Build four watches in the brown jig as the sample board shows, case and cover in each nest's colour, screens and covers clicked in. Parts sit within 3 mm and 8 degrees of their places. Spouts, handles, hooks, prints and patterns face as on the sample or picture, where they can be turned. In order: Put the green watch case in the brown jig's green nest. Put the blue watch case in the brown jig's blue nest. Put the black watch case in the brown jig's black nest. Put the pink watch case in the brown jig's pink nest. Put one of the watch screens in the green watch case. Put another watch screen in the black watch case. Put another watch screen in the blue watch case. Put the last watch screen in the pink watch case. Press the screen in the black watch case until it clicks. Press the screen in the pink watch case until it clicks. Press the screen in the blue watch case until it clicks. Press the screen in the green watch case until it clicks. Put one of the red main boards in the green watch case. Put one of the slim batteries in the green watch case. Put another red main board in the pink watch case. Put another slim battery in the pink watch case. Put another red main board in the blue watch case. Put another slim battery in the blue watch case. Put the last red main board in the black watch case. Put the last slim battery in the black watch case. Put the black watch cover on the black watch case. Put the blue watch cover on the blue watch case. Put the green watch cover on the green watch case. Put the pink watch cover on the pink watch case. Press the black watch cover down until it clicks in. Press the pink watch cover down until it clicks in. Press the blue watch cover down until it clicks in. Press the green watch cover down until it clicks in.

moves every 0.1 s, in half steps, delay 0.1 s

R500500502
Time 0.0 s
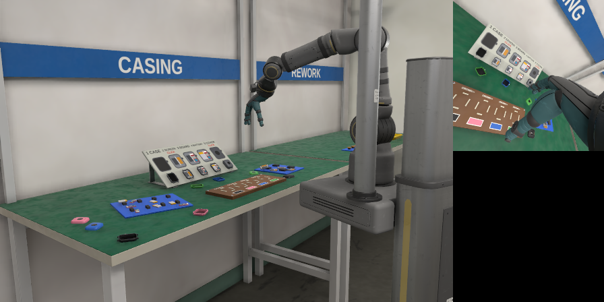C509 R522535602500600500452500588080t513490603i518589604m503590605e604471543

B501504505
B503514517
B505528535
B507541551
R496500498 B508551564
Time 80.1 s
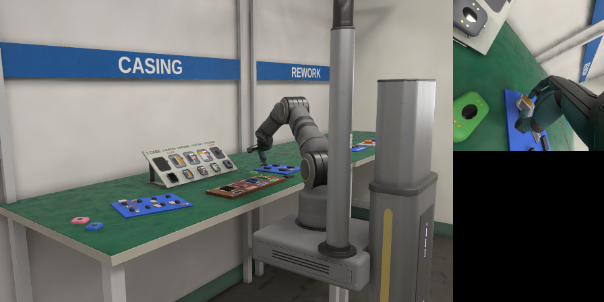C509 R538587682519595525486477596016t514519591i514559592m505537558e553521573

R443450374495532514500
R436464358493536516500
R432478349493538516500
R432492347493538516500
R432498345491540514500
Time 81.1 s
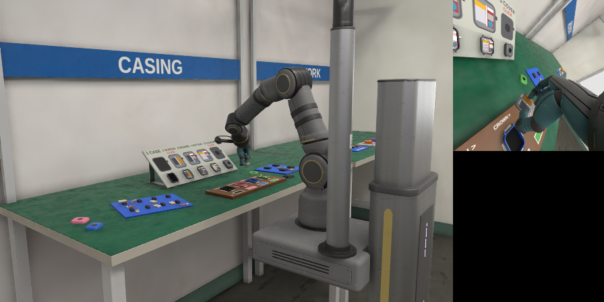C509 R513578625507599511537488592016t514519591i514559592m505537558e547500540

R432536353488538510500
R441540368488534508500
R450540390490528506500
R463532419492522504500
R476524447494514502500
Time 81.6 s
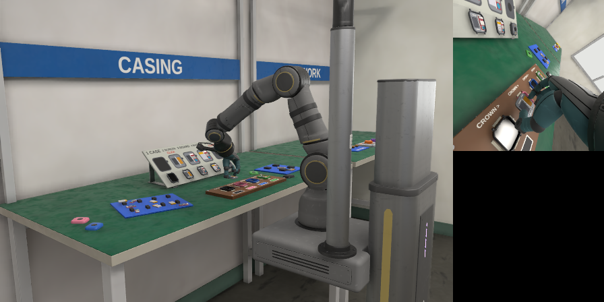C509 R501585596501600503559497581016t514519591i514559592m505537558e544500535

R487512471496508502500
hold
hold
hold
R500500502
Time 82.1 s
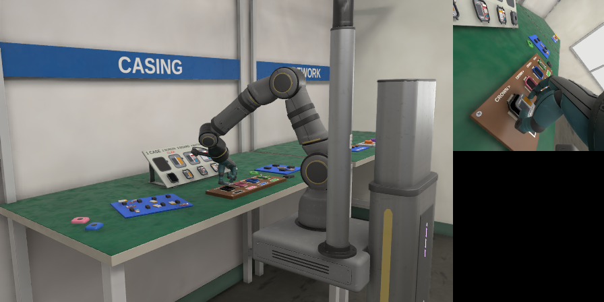C509 R497588589500600500564500577016t514519591i514559592m505537558e542501534

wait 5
R500506502
R500514502500500498500
R500518502
R500518502
R500512502
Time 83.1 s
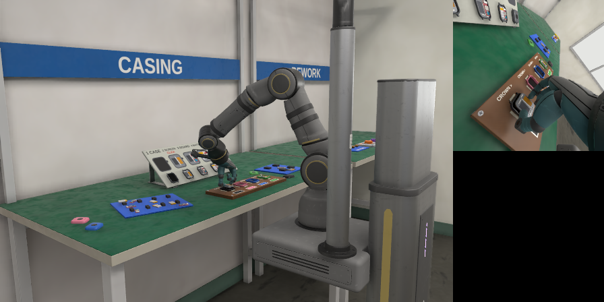C509 R497590589501600500564499577016t514519591i514559592m505537558e540501535

R500508502
hold
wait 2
Rt500501500i500498499
Rt500499500i500499500
Ri500501500
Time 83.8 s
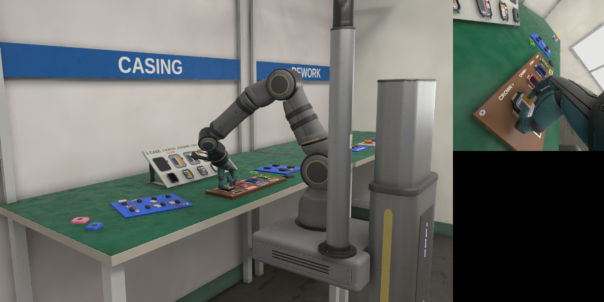C509 R497591589501600500564499577016t514519591i514559592m505537558e540502535

Rt500498500i500502500
Rt500497500i500504500
Rt499497500i499504500
Rt500496500i499507500m500500502
Ri499504500m500500503
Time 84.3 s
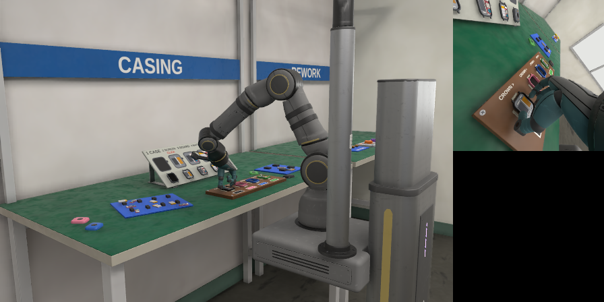C509 R497591589501600500564499577021t513516591i514562592m505537558e540502535

Rm500500504
hold
hold
Rm500500501
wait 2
R502494500t500499500i500502500
R502486502
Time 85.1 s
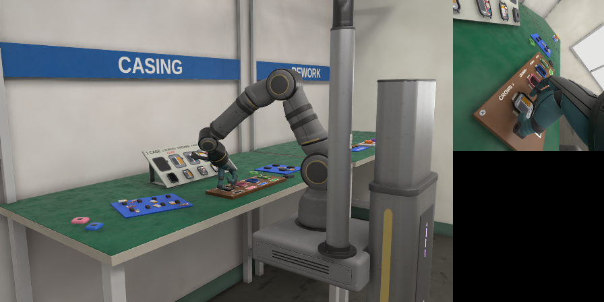C509 R497591589501600500564499577025t514513591i513565592m505537562e540502535

R508472508t499499500
R515460519
R532452539
R548450560
R571452583500498500500
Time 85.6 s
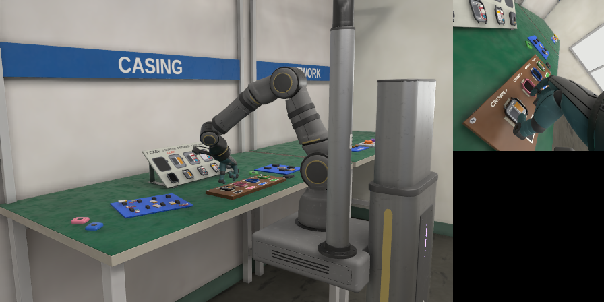C509 R500585593501600500564499577027t513512591i513567591m505537562e544500534

R588456603
R599468614
R603482622
R605492624
R607498626
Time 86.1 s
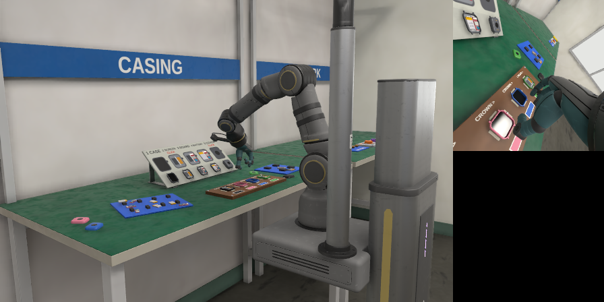C509 R516578611501600500564500577027t513512591i513567591m505537562e549499536

R607498626
R607500626e504520562
R607502624
R607504624
R607512624
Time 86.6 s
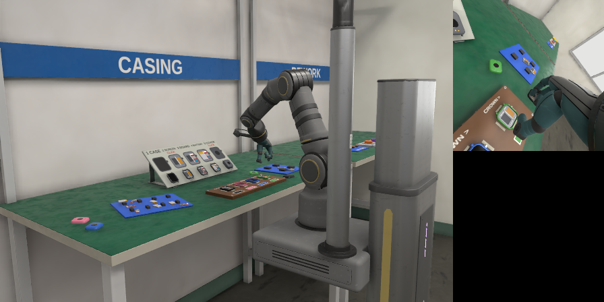C509 R537577637501600500564500577027t513512591i513567591m505537562e549502547

R605518626
R603530624
R599536620500498502500
R588540605
R574540589
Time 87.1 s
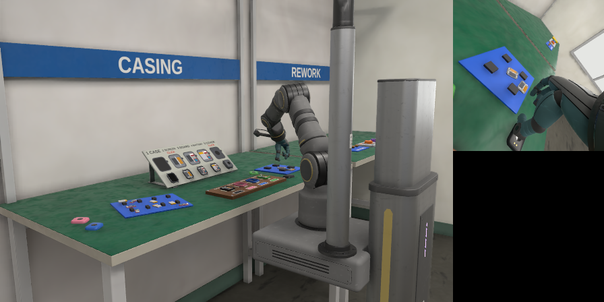C509 R560582665501600499563500577027t513512591i513567591m505537562e554517570

R553532564
R534524545
R519512523
hold
hold
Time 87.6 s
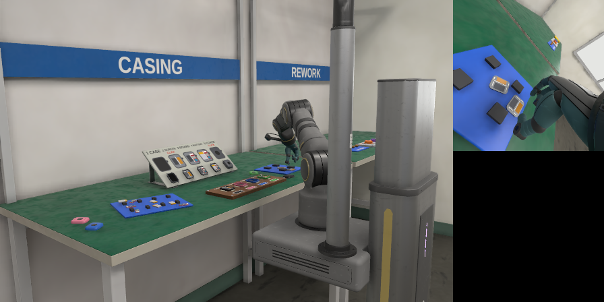C509 R569587676500600499563501578027t513512591i513567591m505537562e557526577

hold
R498500500
R498500500
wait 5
R500510500
R498522500
R498532500
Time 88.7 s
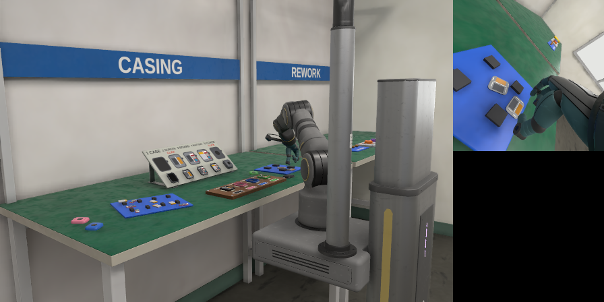C509 R569588676500600500563500578027t513512591i513567591m505537562e557526577

R498534502
R498528500
R500522500
hold
R500506500
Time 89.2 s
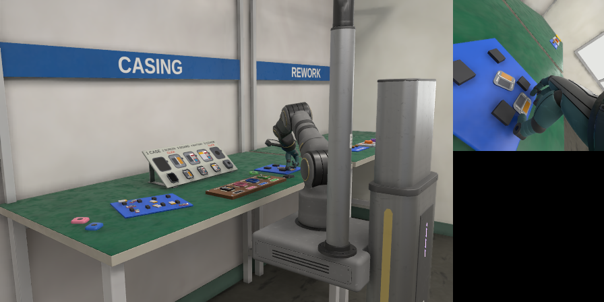C509 R569594677500600500563500578027t513512591i513567591m505537562e557528578

hold
hold
Rt501503500i500497500
Rt501506500i500495500
Rt501505500
Ri501495500
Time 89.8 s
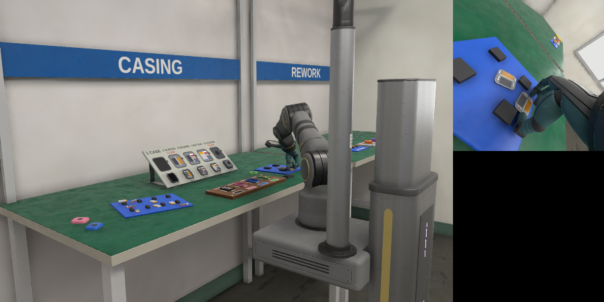C509 R569595677500600500563500578023t513515591i513564592m505537562e557528578

Rt500499500
Ri500498499m500500499
Rm500500498
Rt500502499i500498499m500500497
hold
Rt500503499i500498500m500500497
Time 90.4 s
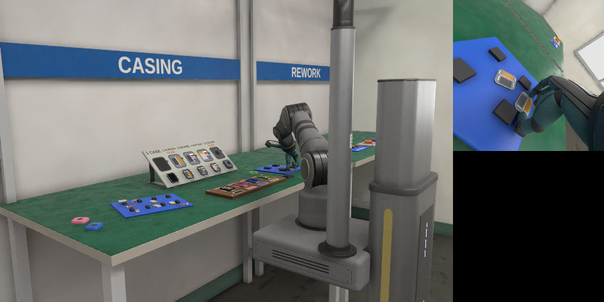C509 R569595677500600500563500578021t514515591i514562591m505537559e557528578

Ri500497500
Rt500502500
hold
R500496500
R500490500
R496476496500496500500
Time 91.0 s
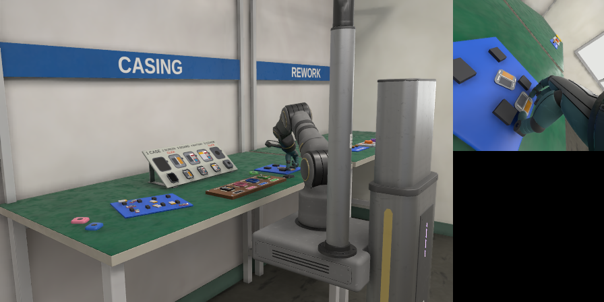C509 R569594677500600500563500578021t514515591i514562591m505537558e557528578

R490462488502490500500
R475448473502478500500
R458442452500462500500
R439442428500444500500
R420446405498426500500
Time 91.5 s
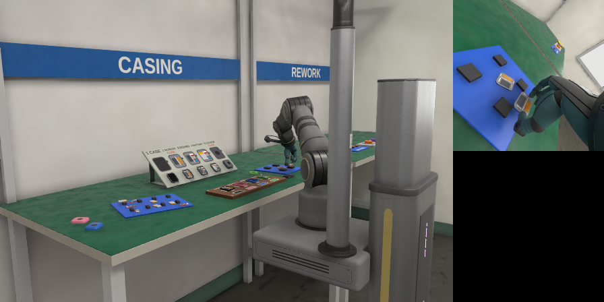C509 R565586672500600500552500586021t514515591i514562592m505537558e557517570

R406458390500414500500
R397472380498404500500
R393490374500402500500
R393506374498400500500
R393518374500400500500e546474438
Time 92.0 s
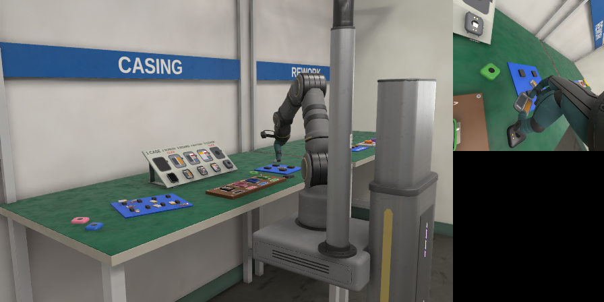C509 R548580651500600500500500600021t514515591i514562592m505537558e563503553

R395528378498402500500
R403532386498408502500
R414532401498420502500
R433528423498436502500
R452520448500456502500
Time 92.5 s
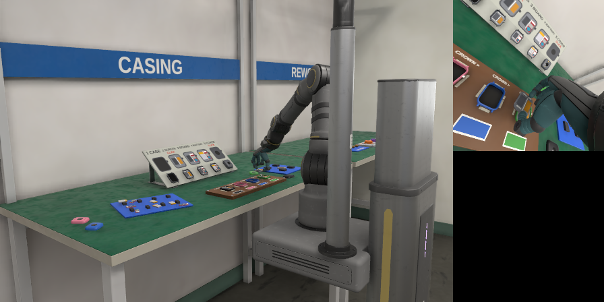C509 R529585627501600500438500579021t514515591i514562592m505537558e571499544

R471514469498472502500
R483506485
hold
hold
R500500502500500502500
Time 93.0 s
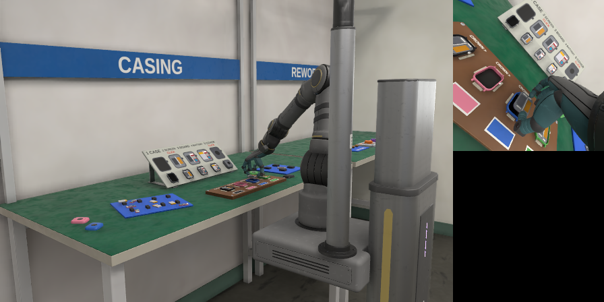C509 R522588619500600500423500564021t514515591i514562592m505537558e574500545

hold
hold
R500500500
hold
hold
hold
